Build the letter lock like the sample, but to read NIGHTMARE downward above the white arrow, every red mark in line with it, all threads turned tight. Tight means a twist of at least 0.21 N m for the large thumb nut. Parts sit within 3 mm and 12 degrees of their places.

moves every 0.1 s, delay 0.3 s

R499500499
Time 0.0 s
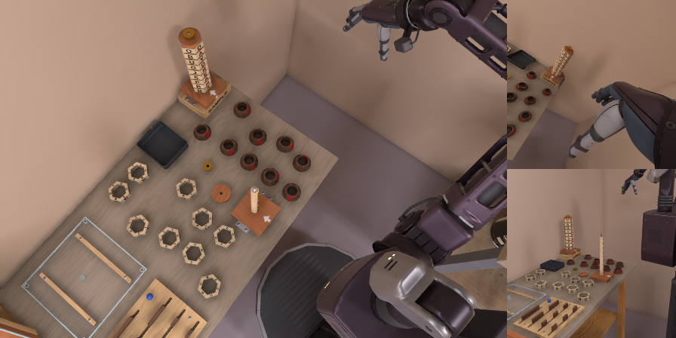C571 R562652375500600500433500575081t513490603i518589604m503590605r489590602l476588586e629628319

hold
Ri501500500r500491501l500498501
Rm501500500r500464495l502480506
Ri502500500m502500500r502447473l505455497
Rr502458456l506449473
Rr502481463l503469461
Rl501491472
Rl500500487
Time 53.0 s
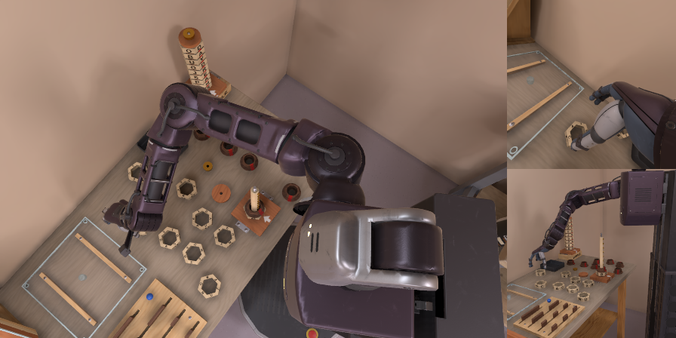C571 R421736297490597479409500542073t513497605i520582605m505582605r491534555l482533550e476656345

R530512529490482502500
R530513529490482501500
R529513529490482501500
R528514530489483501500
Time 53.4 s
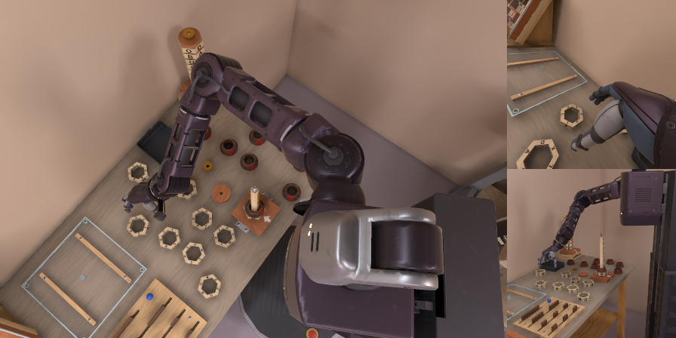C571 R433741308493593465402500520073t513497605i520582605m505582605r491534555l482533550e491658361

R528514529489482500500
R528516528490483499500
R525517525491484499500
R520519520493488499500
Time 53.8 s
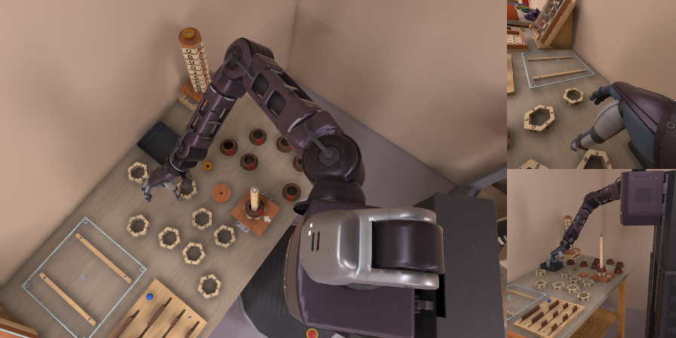C571 R444746319502588452400500496073t513497605i520582605m505582605r491534555l482533550e506662369

R515519513495491499500
R508513506e505516495
R503505501e504507498
R501500499500500500500
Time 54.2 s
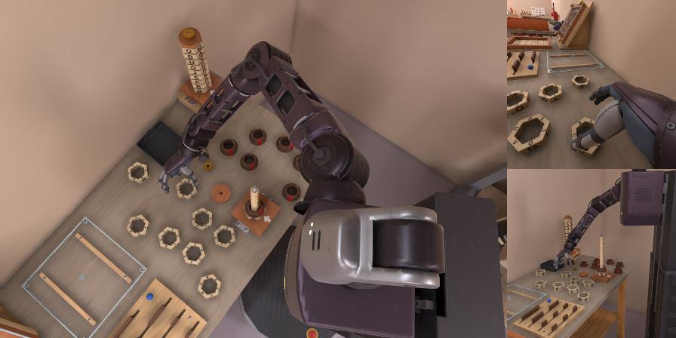C571 R453753328512582445402500479073t513497605i520582605m505582605r491534555l482533550e513669370

hold
R500500499
hold
R500505499
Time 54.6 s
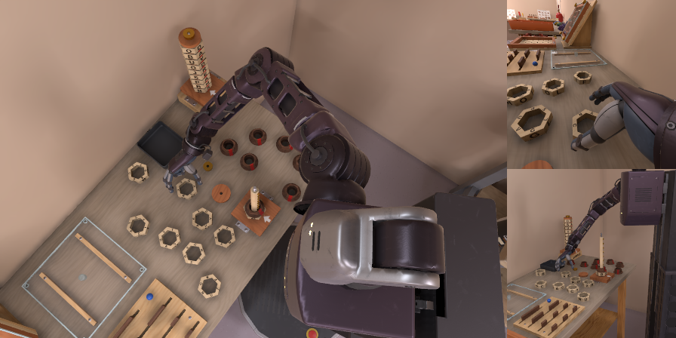C571 R454755328513582444403500477073t513497605i520582605m505582605r491534555l482533550e514671369

R499515500
R499521500t500504500i500495500m500495500
R499518500
R500511499t500504500i500496500
Rt500501500i500499500
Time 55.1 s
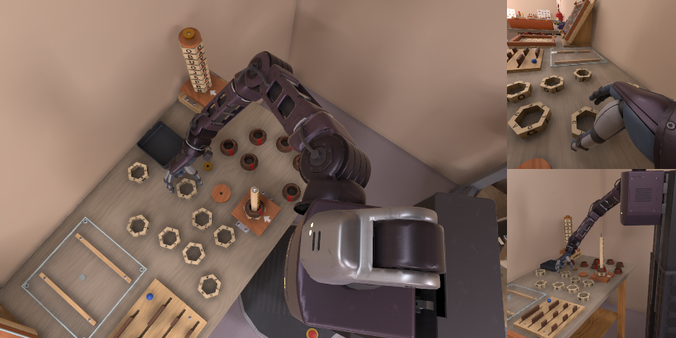C571 R454759328513582444403500477070t513498605i520580605m505581605r491534555l482533550e513675367

Rt500507501i500496501m500496500r500500499l501500499
Rt500502500i500499500m500499500r501500500l501499500
Rt500506500i500497500m500497500r500500499l500500499
Rt500501499i500497499m500495500r500500501l500500501
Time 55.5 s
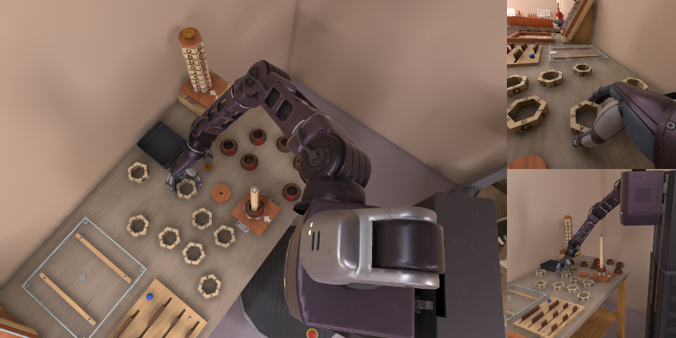C571 R454762328513582444403500477061t513502605i520576606m505576605r491534555l482533550e513677365

Rt500502500i500496500
Rt500501500i499500500m500499500
Rt500509500i500499500m500499499r500500499l500500499
Rt501515499i500496500m500496499r500500497l500500498
R501491499t501515499i500494500m500494499l501500498
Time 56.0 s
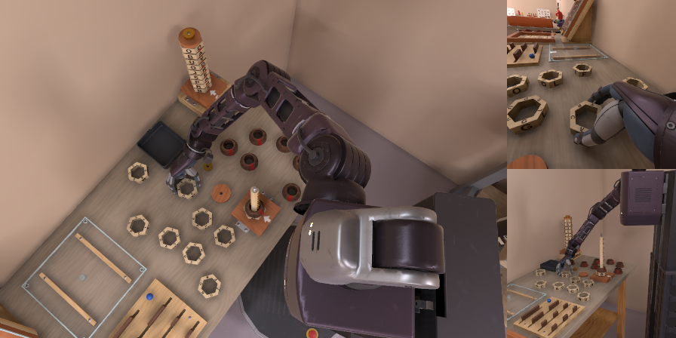C571 R454762328513582444403500477056t513504605i520572605m505572605r492534556l482533550e513677365

R501476499500499500500t501515499i499491500m500490499r500500497l501500498
R505461498500495500500i499490500l501500498
R510452496500491500500r500500498
R517449493500486500500r500500498l500500498
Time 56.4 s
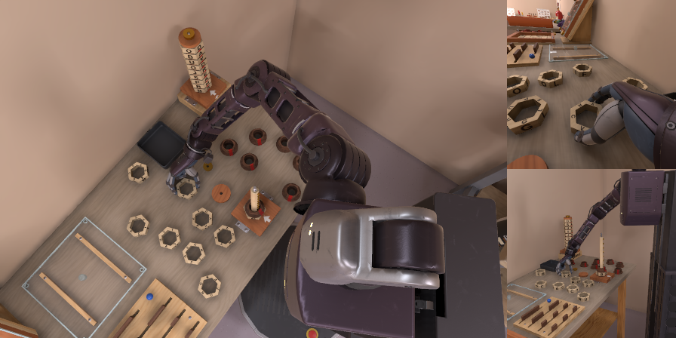C571 R454760328513582444403500477054t513507605i520573605m505573605r492534553l482533548e513674367

R520449491500482500500
R523451490499480499500i500492500r500500498l500500498
R523453490499480499500
R524454490500480499500
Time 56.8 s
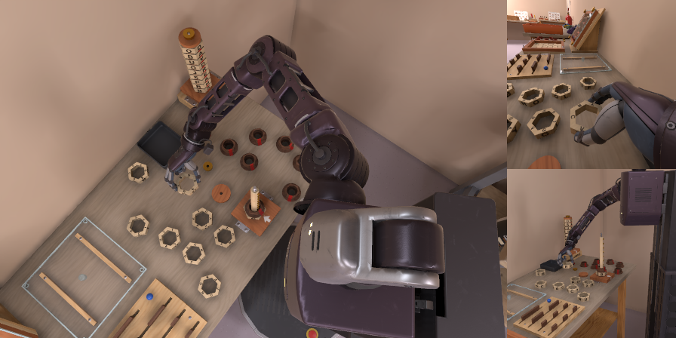C571 R459742327520582447407500464053t513506605i520572605m505572605r492534551l482533546e516659374

R525455489500480500500t500516499r500501498l500501499
R525456489500480500500
R525458489500479500500
R526459489500479499500
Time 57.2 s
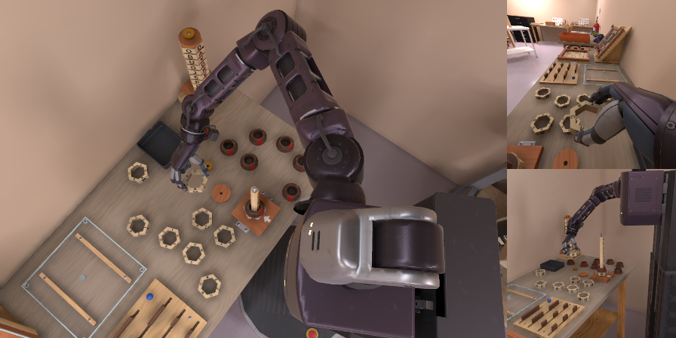C571 R468724323534582454419500441053t513506605i520572606m506572605r492533549l482533544e521648378

R527461489500479499500
R528463489500480499500r500501499l500501499
R529466488499480499500
R531470487499479499500
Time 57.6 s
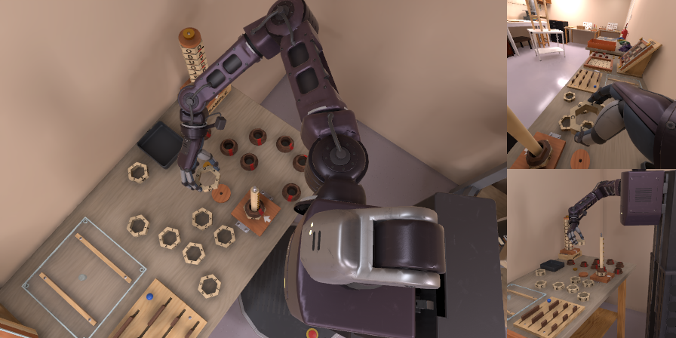C571 R478708320545582465438500422053t512506605i520572606m506572605r492534548l482534544e526643379

R533474487500479500500
R533479487500481500500
R532485488500483499500
R527495490500485499500
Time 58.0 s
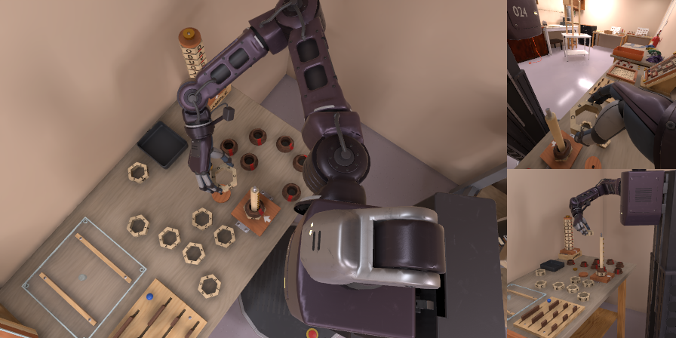C571 R490695316553582478461500408053t512506605i520572606m506572605r492535547l482535543e529641379

R521506492500488499500
R513511494499493500500t502516498m499492499r499501500
R506507496499497500500
R502502498
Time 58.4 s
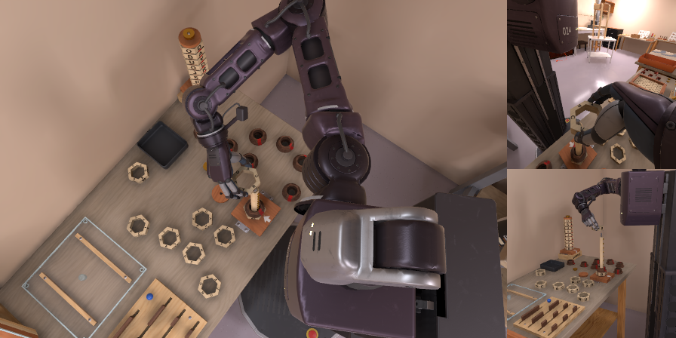C571 R502691312556582491483500401053t512506605i520572606m506572605r492535547l482535543e529641379

hold
hold
hold
hold
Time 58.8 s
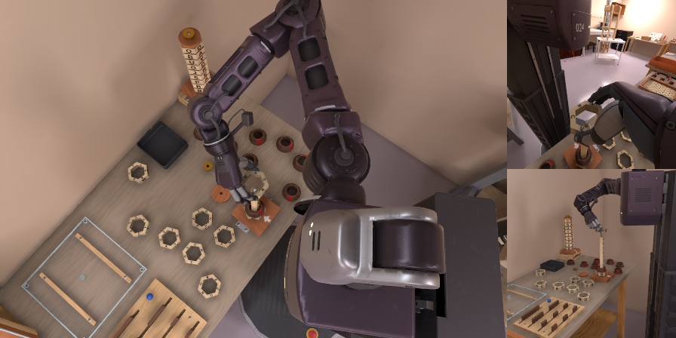C571 R505693311557582492487499401053t513506604i520572606m505572605r491536547l482535543e528641379

R499501499
hold
hold
Rt500516499m500492499
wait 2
R501510498500500498500
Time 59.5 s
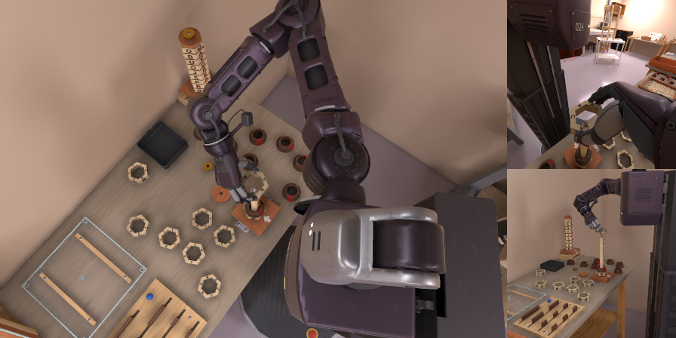C571 R504694311557582492487499401053t513506604i520572606m505572605r491536547l482535543e528641379

R501521497499499497500
R501536498
R500545499e481510495
R500552499500499500500
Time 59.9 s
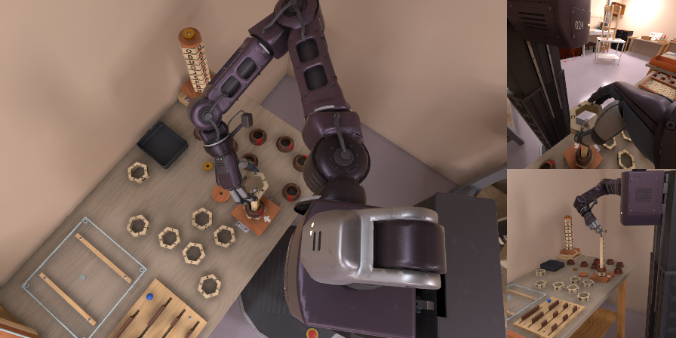C571 R505697311559581492487499401053t513506604i520572606m505572605r491536547l482535543e526642379

R500552499
R500552499
R500551499
R500549499
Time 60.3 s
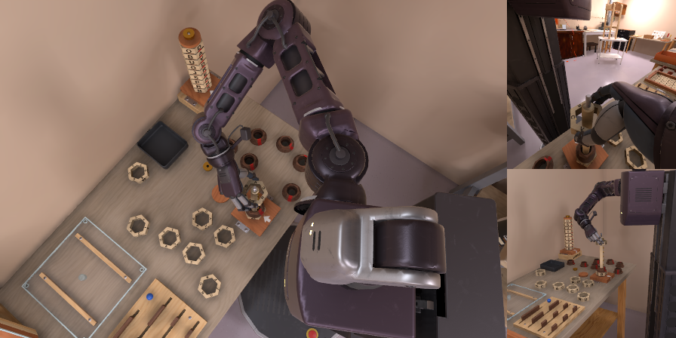C571 R505714311560580492489499401053t513506604i520572606m505572605r491536547l482535543e520645378

R500545498
R500537498
R500528499501499501500
R500517499
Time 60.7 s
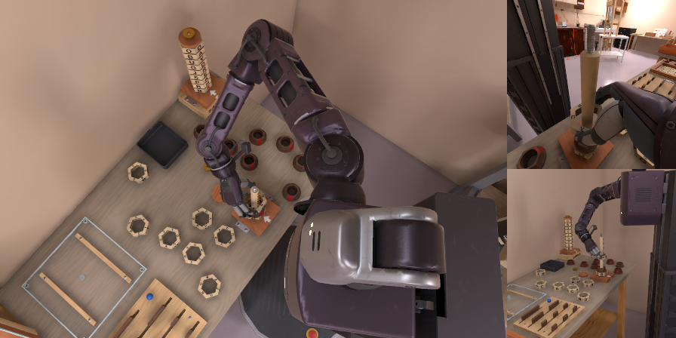C571 R505736311560580492489498401053t513506604i520572606m505572605r491536547l482535543e511657373

hold
R500500499500500500500
hold
hold
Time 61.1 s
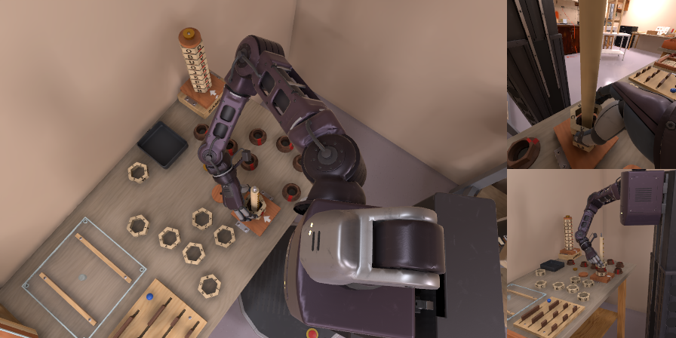C571 R505744311559580493490499401053t513506604i520572606m505572605r491536547l482535543e508662370

R501500499501501501500
R501502499502502503500
R502506500502502502500
R501509500
R501507499
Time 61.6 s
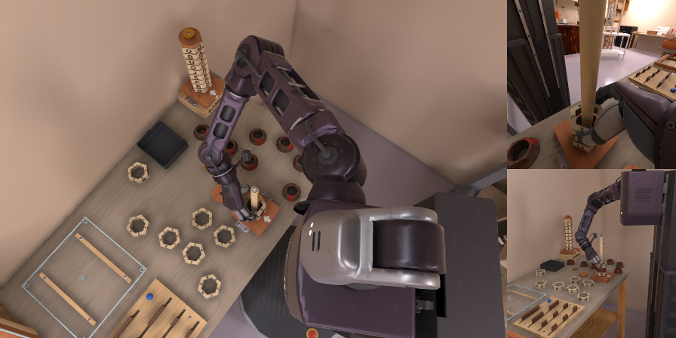C571 R505744311559581493489500401053t513506604i520572606m505572605r491536547l482535543e509661371

hold
hold
hold
hold
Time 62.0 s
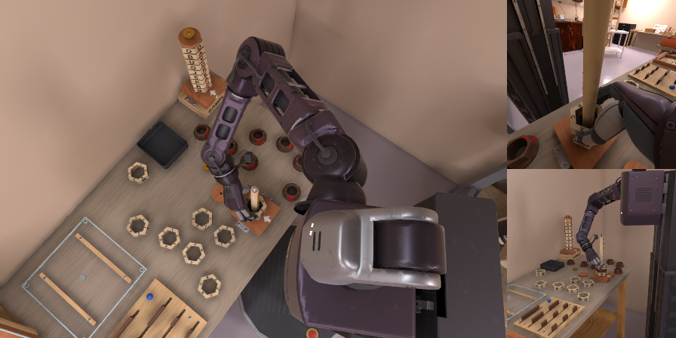C571 R505746311558581493488501401053t513506604i520572606m505572605r491536547l482535543e509663370

R499506500500501500500
R499511500t500512500i499494500m500494500
R499510499t500504500i500498500m500498500
Rt500499500i500501500m500501500
